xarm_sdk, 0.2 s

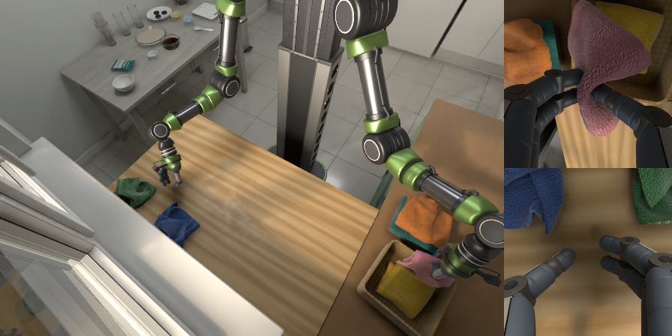R 619 -239 870, 47 0 -88, 2 -100 1, 23, tips 0 -21 145, 12 20 146, -12 20 146. L 421 702 1036, -20 3 -98, 97 -16 -21, 5, tips 0 10 142, 12 -12 145, -12 -13 145. Base. Camera 820 407 1833, -40 -35 -85, -57 82 -7
right.set_servo_cartesian([618.5, -239.1, 870.3, 179.2, -28.2, 1.3])
right.set_gripper_position(157)
right.move_thumb(0.0, -20.8, 145.1)
right.move_index(11.5, 19.6, 146.1)
right.move_middle(-11.5, 19.7, 146.2)
left.set_servo_cartesian([421.0, 702.5, 1035.6, -168.1, 0.2, 80.6])
left.set_gripper_position(37)
left.move_thumb(0.0, 10.0, 142.4)
left.move_index(11.5, -12.1, 144.7)
left.move_middle(-11.5, -12.9, 145.5)
base.move(0.0, 0.0, 0.0)

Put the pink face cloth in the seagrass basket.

right.set_servo_cartesian([618.4, -239.2, 870.3, 179.2, -28.2, 1.3])
right.set_gripper_position(158)
right.move_thumb(0.0, -21.1, 145.1)
right.move_index(11.5, 19.6, 146.2)
right.move_middle(-11.5, 20.0, 146.2)
left.set_servo_cartesian([417.0, 715.0, 1035.4, -167.7, 0.0, 81.7])
left.set_gripper_position(0)
left.move_thumb(0.0, -4.4, 135.6)
left.move_index(11.5, 0.5, 139.4)
left.move_middle(-11.5, 0.5, 140.0)
